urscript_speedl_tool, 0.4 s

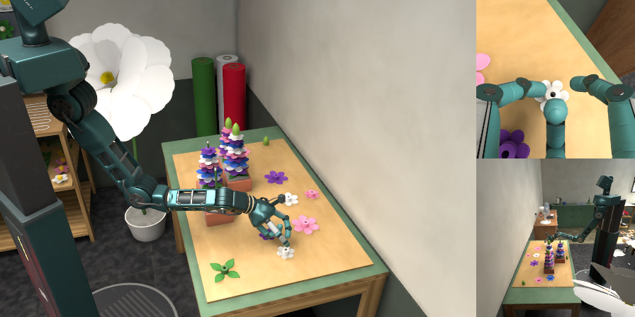R 137 919 914, 63 69 -36, -63 17 -76, 32, tips 0 -22 145, 25 15 152, 19 -11 99. Base. Camera 1731, -1 55 84, 100 1 0

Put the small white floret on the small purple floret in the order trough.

speedl(in_tool([-0.004, 0.002, 0.003, 0.00, 0.00, 0.00]), a=5)
rq_move(199)
set_thumb([0.000, 0.000, 0.000])
set_index([0.000, 0.000, 0.000])
set_middle([0.000, 0.000, 0.000])
set_base([0.000, 0.000, 0.000])
